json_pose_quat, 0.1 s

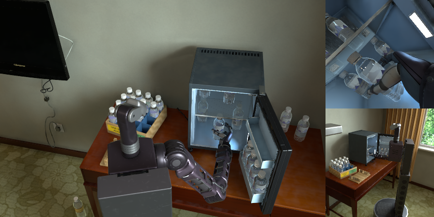R 474 -487 145, 95 32 1, 32 -95 0, 71, tips 12 -3 105, 20 81 105, 5 81 105, -8 33 53, -18 33 47. Base. Camera -759 -31 1425, 75 -9 -66, -15 -99 -3
{"arm": {"position": [0.474, -0.487, 0.145], "rotation": [0.117, -0.693, -0.115, -0.702], "gripper": 0.071, "thumb": [0.012, -0.003, 0.105], "index": [0.020, 0.081, 0.105], "middle": [0.005, 0.081, 0.105], "ring": [-0.008, 0.033, 0.053], "little": [-0.018, 0.033, 0.047]}, "base": [0.000, 0.000, 0.000]}

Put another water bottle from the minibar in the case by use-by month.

{"arm": {"position": [0.471, -0.488, 0.150], "index": [0.020, 0.081, 0.106], "ring": [-0.008, 0.033, 0.055], "little": [-0.018, 0.033, 0.048]}}
